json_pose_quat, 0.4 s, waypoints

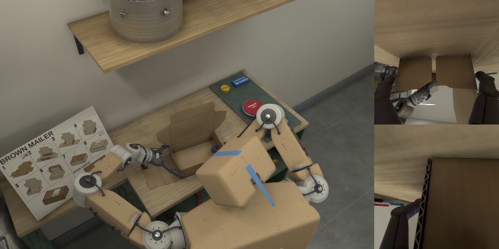R 473 -125 24, 78 -1 -62, -2 100 -3, 15, tips 0 -18 144, 0 14 144. L 447 97 44, 2 -81 -58, 100 2 0, 126, tips 0 86 139, 0 -91 136. Base. Camera -386 334 1269, 62 -22 -75, -32 -95 0
{"right": {"position": [0.473, -0.125, 0.024], "rotation": [0.434, -0.015, 0.901, -0.010], "gripper": 0.015, "thumb": [0.000, -0.018, 0.144], "index": [0.000, 0.014, 0.144]}, "left": {"position": [0.447, 0.097, 0.044], "rotation": [0.326, 0.623, 0.635, -0.320], "gripper": 0.126, "thumb": [0.000, 0.086, 0.139], "index": [0.000, -0.091, 0.136]}, "base": [0.000, 0.000, 0.000]}

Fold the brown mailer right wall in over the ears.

{"right": {"position": [0.475, -0.127, 0.020], "rotation": [0.447, -0.016, 0.894, -0.010], "gripper": 0.029, "thumb": [0.000, -0.024, 0.146], "index": [0.000, 0.022, 0.146]}, "left": {"position": [0.447, 0.097, 0.045], "thumb": [0.000, 0.094, 0.133], "index": [0.000, -0.095, 0.134]}, "base": [0.000, 0.001, 0.000]}
